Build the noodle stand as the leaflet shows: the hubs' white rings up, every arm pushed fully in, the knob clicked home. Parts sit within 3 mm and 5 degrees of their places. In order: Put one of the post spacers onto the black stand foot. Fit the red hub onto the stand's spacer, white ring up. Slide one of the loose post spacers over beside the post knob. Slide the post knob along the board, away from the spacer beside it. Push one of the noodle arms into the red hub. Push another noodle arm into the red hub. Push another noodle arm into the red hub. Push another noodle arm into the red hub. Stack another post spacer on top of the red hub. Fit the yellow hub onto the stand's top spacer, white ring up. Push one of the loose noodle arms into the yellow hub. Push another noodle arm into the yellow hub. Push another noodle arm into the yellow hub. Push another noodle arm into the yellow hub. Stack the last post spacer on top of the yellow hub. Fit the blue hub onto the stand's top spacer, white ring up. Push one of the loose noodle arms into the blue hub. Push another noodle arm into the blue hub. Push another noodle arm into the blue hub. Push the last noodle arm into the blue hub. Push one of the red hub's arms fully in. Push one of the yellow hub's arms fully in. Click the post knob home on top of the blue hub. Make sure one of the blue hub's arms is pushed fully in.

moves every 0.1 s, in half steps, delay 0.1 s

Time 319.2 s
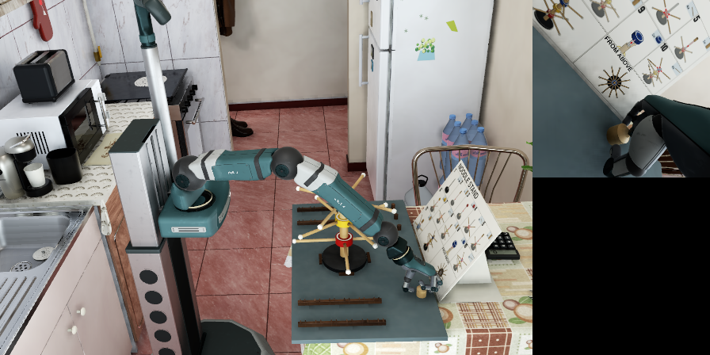C529 R598789569498598483599500487022t516521607i517572608m506543574e501687603

Rt500501500i500495500
Rt500501500i500495500
Rt501503500i500500499
Rt501504500i500501500
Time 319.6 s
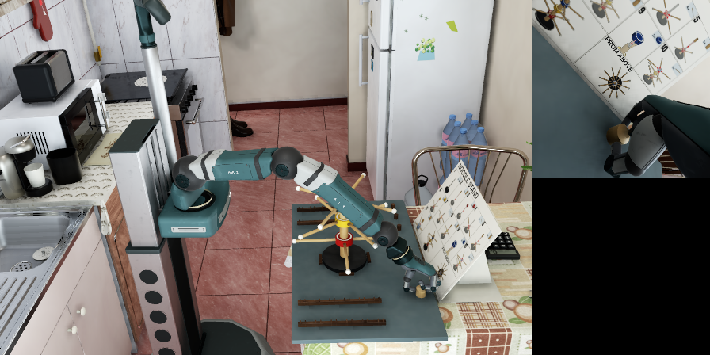C529 R598789569498598483599500487017t517523607i517567608m506543574e501687603

Rt500502500i500499500
Rt500501499i501496499m500500499
Rt500502498i501494498m500500497
Rt500505498i501493498
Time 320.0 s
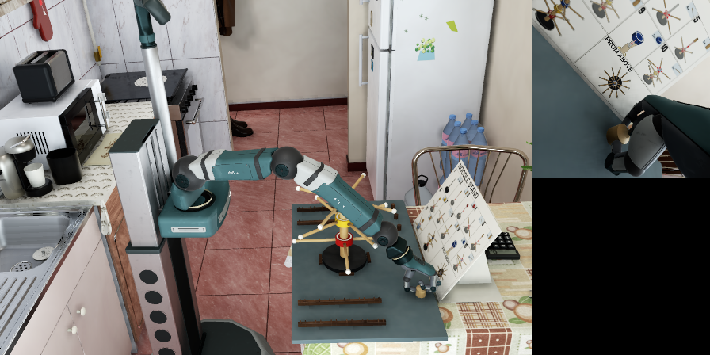C529 R597789569498598483599500487015t517525607i517567608m506543574e501687603

Rt500504499i500496499m500500497
Rt500503499m500500497
Rt500502499i500497499m500500497
Rm500500497
